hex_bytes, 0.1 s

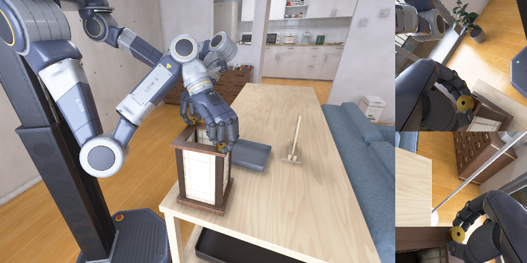R 51 262 416, 0 100 0, 63 0 -78, 21, tips 15 28 124, 23 63 125, 6 63 125, -10 40 65, -21 39 59. L -22 263 576, 0 100 0, 77 0 63, 20, tips 14 -27 125, 24 -62 126, 6 -63 125, -10 -40 65, -21 -40 59. Base. Camera 512, -2 47 88, 100 3 0

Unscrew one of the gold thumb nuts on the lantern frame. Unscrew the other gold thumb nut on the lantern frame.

7FD7F28008027FD61CF2E8008008008008008008008008008008008008028007EE7FC7FE8007F880A607F438008008008008008008008008008008008008028007EF800800800
